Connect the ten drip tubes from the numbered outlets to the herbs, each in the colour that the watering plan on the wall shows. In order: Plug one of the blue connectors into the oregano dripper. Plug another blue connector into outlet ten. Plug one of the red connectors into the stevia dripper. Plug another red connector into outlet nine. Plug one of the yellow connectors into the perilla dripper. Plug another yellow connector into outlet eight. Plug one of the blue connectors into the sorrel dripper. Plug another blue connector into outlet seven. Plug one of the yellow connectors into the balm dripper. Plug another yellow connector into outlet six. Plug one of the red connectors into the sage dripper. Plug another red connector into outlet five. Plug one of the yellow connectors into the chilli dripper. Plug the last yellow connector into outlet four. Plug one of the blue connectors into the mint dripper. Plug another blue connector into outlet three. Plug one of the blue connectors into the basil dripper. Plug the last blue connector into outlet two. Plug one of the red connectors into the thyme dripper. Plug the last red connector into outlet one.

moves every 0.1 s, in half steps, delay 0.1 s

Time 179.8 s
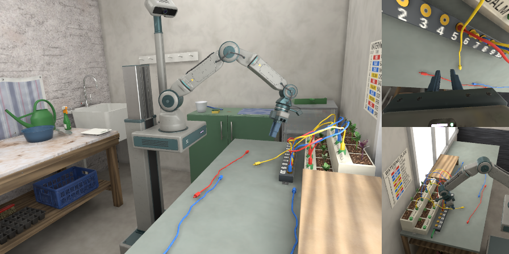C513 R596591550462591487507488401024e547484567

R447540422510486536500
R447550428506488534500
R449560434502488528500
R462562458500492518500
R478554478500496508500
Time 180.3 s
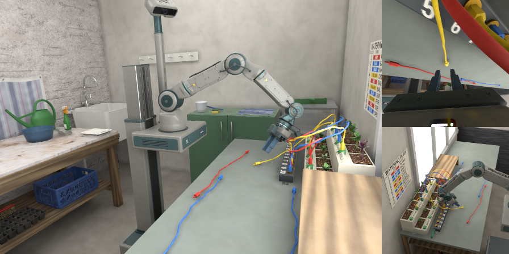C513 R583604531439578487520499402024e554499556

R492532494
R498512498
hold
hold
hold
hold
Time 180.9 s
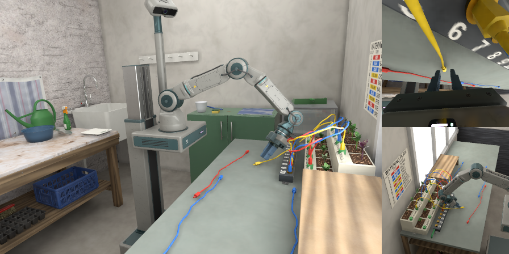C513 R581609530437577486521500402024e556504554

R482502500502498492500
R464508498504496484500
R458512496504496482500
R466520496504498486500
R482524500504500492500
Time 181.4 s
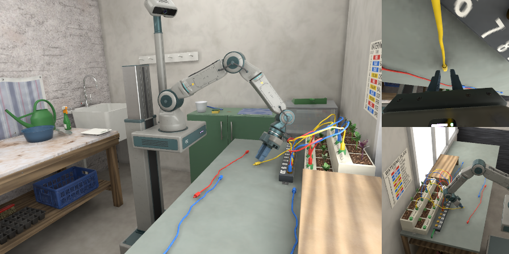C513 R575612529446583486523499403024e552497553

R494524500502500496500
hold
hold
R500500500
R500500500500500500476
hold
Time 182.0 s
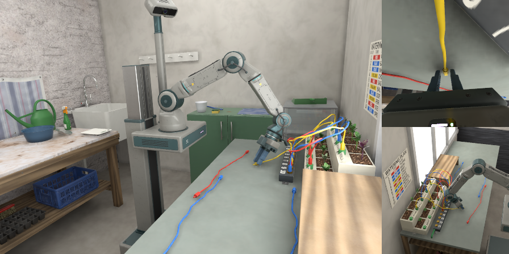C513 R573615529448584487524500403024e551497552

hold
hold
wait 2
R502472500502502494500
R504446502502504488500
R512438506504508476500
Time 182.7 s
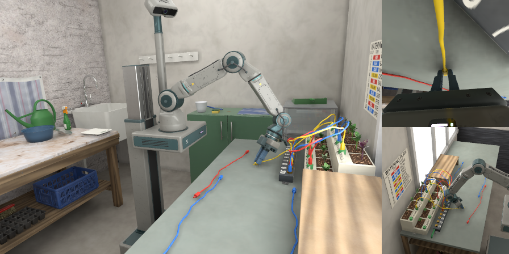C513 R573614529449585488523500403013e550495551

R520450512508510468500
R530460516508512464500
R534468520508512464500
R540476524506514464500
R544482524506514462500
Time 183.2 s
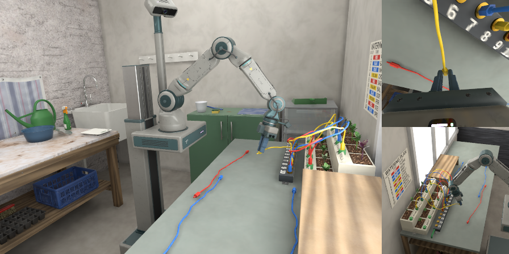C513 R579601532473596496514500401013e538479550

R544486524504512462500
R542488524504512462500
R544488524504512462500
R544488524502512462500
R544488524500512462500
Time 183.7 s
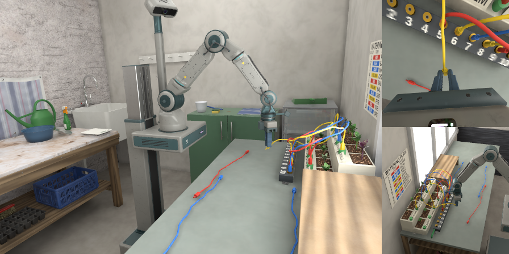C513 R591597538506600500503500400013e531472551

R544488526500512462500
R544490526500512462500
R544492524498512462500
R544492522498512462500
R544494520496512462500
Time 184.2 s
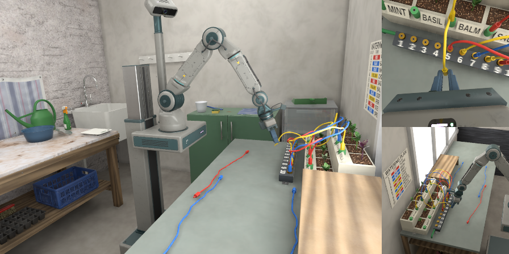C513 R602595544539592496491500400013e529469555

R546500518496512462500
R548506516494512462500
R548514510494514462500
R548518504494512464500
R548528498494508474500
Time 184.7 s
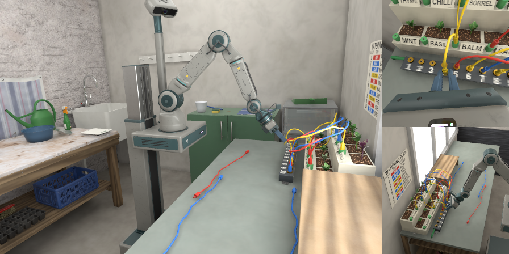C513 R615595549566574486480500402013e537473563

R544532494496506484500
R528522496
hold
hold
hold
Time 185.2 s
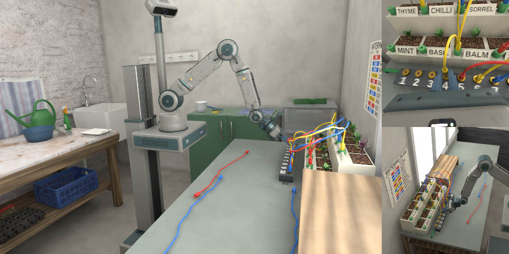C513 R623601548575564481475500403013e545482564

R502504500
R502508498
R502512498
R502516498
R500520500
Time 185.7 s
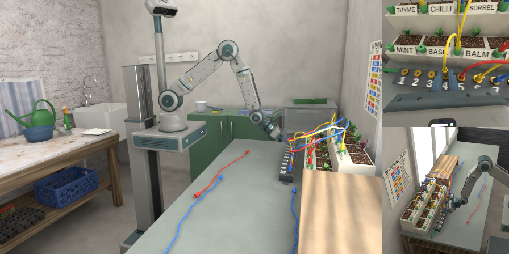C513 R623602548575564481476500403013e546483564

R500524500
R500528500500500502500
R500532500502500506500
R500530500
R498520500
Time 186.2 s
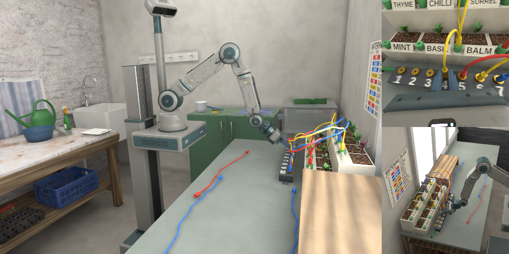C513 R624606547575564481475500403013e549487563

R498512500500500504500
R498504500500500502500
R498500500
R498496500
R498496500500500500500
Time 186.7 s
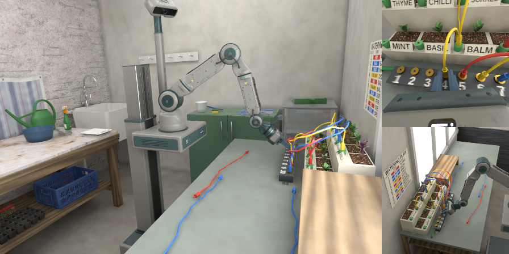C513 R624607547575563481476500403013e549487563

hold
hold
R498498500
R498500500500500500511
hold
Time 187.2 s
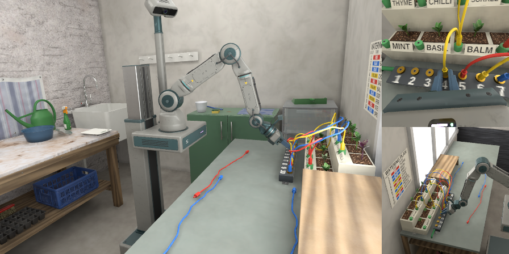C513 R624607547575563481476500403014e549487563

hold
hold
R496498502
R474480504
R452460504502502502531
R438450489506512508500
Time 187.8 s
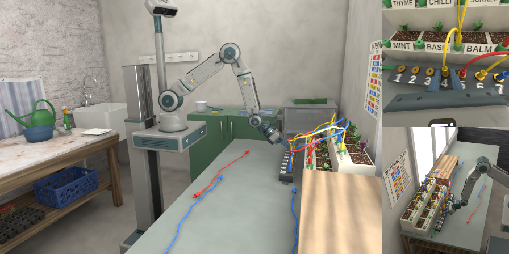C513 R622605548575563481476500403024e547485563

R440456471508524516500
R452468456512530520500
R466478452516530520500
R473486446518530520500
R477488444518530518500
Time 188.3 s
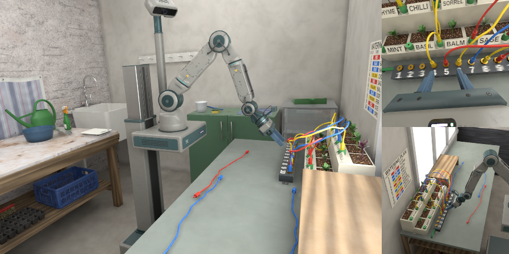C513 R608595541562574474458504410055e536472565

R479490444520532516500
R479492444522532512500
R479492444524530510500
R479490446526530510500
R481490446524530508500
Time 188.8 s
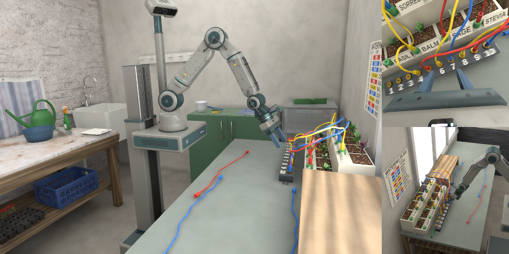C513 R602593526545586475434514427055e532469562

R482492448524530506500
R479492446524530504500
R479490446524532504500
R482492448524532502500
R482492450522532502500
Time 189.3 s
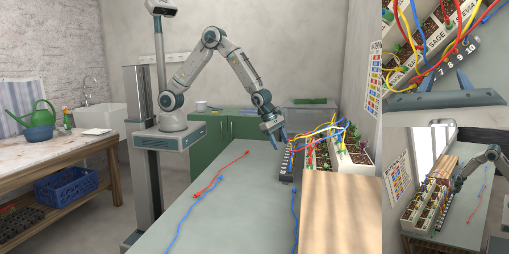C513 R597590512535592485416524452055e529469554

R480492450522532502500
R480492452522534504500
R482494450522534504500
R482492450522532502500
R480492448520532502500
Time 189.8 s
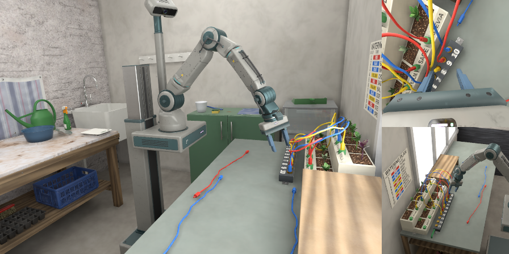C513 R592588500530595494406529484055e528471547

R480492450520534504500
R482492452522534504500
R484492452522532504500
R480492450522532504500
R482492452522532504500
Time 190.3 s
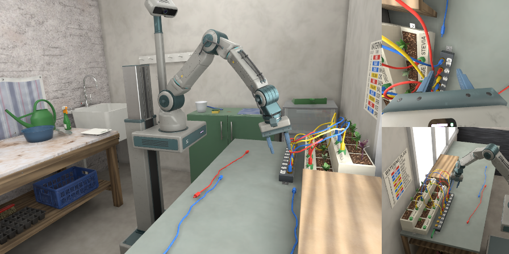C513 R587586487528596504405526518055e528475539

R482492450524532502500
R482492450524532502500
R480494450524532502500
R482498450524530500500
R484506448524530498500
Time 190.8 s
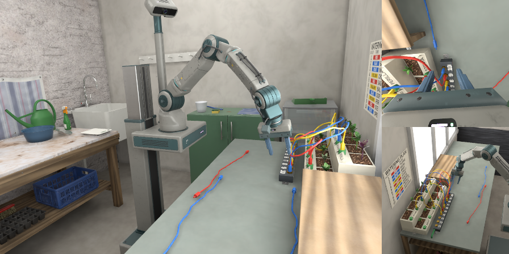C513 R582584474528594517415517549055e528482529

R488516450526530496500
R494528458524530494500
R500538466524530492500
R506548476522532488500
R510554486520532486500
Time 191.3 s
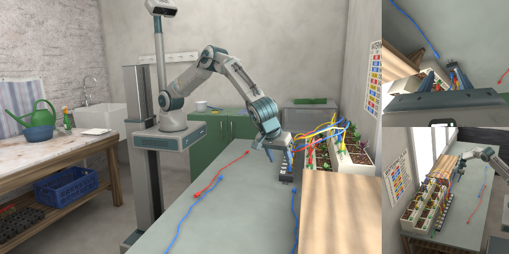C513 R579589462538588528432506573055e525494516

R514562494518530486500
R518568496518528486500
R518566496512522488500
R516556498
R508532500500504498500
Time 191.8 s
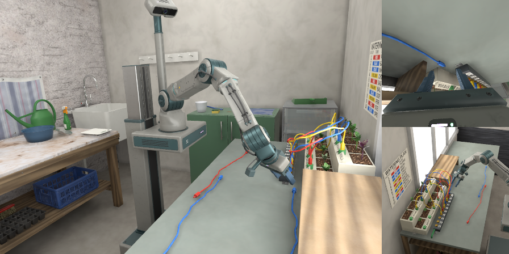C513 R583605460556577530453500588055e522507507

hold
hold
R500500500
R504502502
R518504510
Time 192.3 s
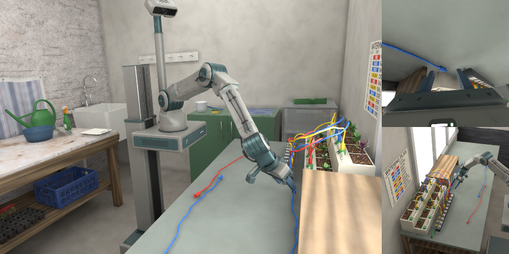C513 R584609460557577529454500589055e522509506

R532506518500502500500
R534516518
R524524514
R512524506
R504518502
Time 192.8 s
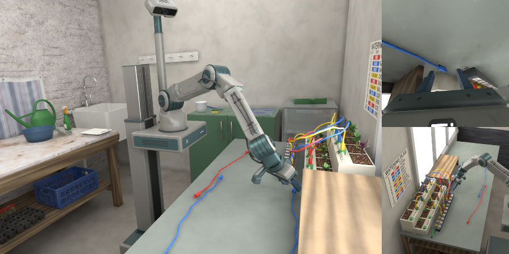C513 R590613463557577529455500589055e525512507

R500510500
R498504500
hold
R500500500500500500460
R500500500500500500460
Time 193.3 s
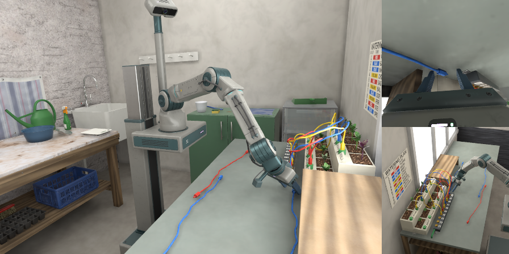C513 R590615463557577529455500589055e526514507

R500500500500500500460
hold
hold
hold
hold
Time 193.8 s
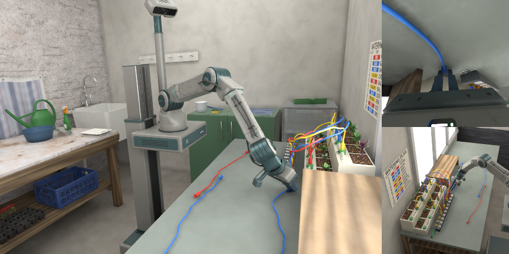C513 R591615463557577529455500589012e526514507

hold
R500502500500500500540
R500502500500500500540
R500502500500500500540
R500500500500500500511
hold
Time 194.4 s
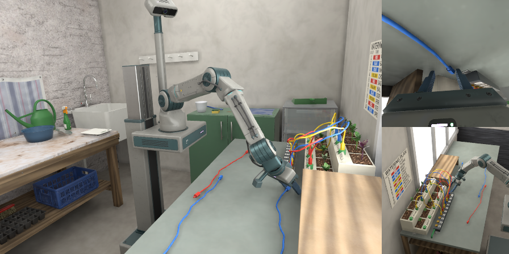C513 R591615463558577529455500589053e525514506

hold
R494490498
R486474494
R474466488
R466472484
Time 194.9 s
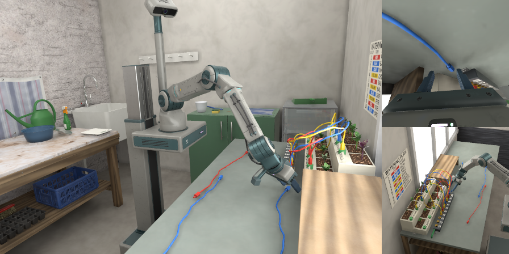C513 R589612462558577529455500589055e525512506

R470484484
R484494490
hold
hold
hold
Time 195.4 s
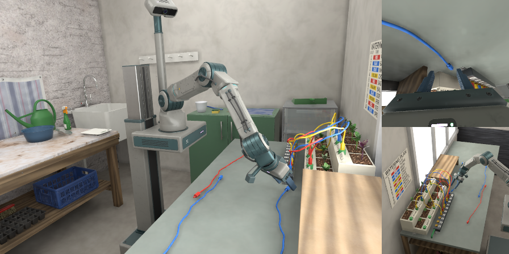C513 R584609460558577529455500589055e522509506

R506502512500490500474
R512506524500480500500
R516516528500474500500
R512522524500478500500
R506526516500486500500
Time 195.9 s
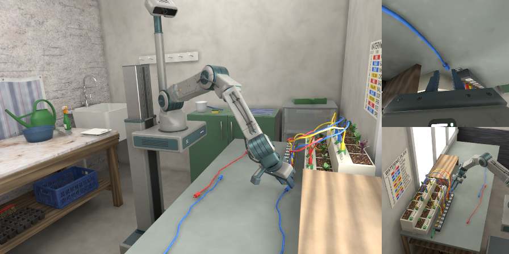C513 R586611464553577536443500582029e524512506

R504524508
R502516502
hold
hold
R498500498500500500471
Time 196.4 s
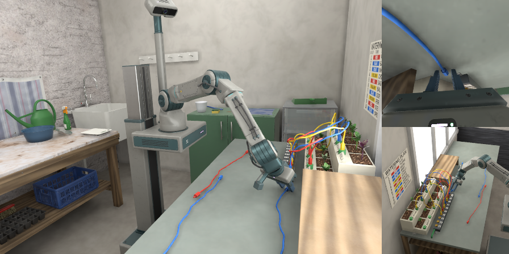C513 R587615466551577538440500580029e525516505

R500500498
R500500500
hold
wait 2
R480474508
R460448518500498500500
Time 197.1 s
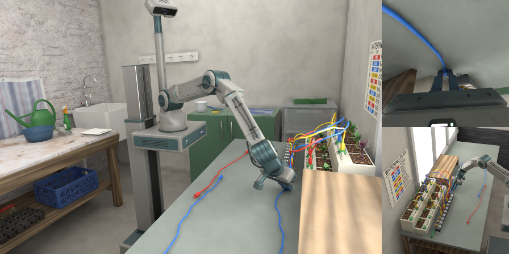C513 R587615466551577538440500580013e525516505

R442424531498492504500e484410528
R436422543496486506500
R435430561492480510500
R431446577490476512500
R435466593488472514500
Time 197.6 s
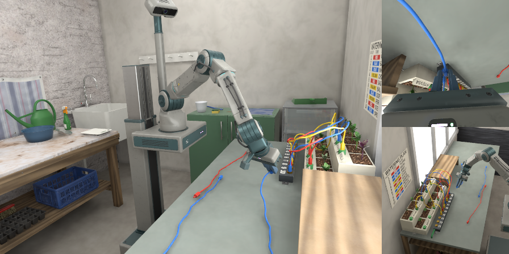C513 R573599475546580539434501575013e520494513

R441482601488472514500
R445492607486470514500
R445494607484470514500
R445494605482472512500
R445494605482472512500
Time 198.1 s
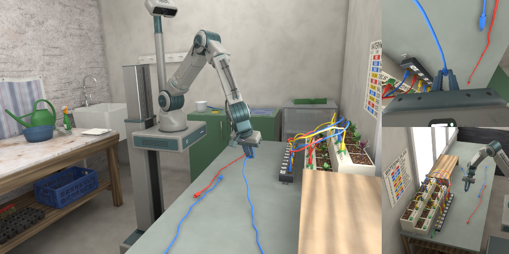C513 R558594500526589537418501557013e519474530

R451494606482472510500
R461494606482472510500
R481496608482472508500
R501496608482474508500
R521498606482474506500
